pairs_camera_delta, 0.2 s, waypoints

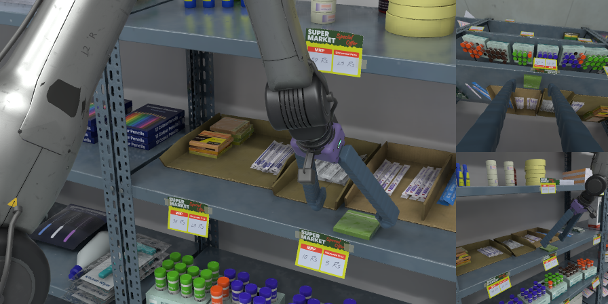R 252 111 1371, 35 46 81, -86 -19 48, 125. Camera 1655, -2 -91 -41

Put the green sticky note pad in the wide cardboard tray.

position x=+3 y=+4 z=+6 grip=-3
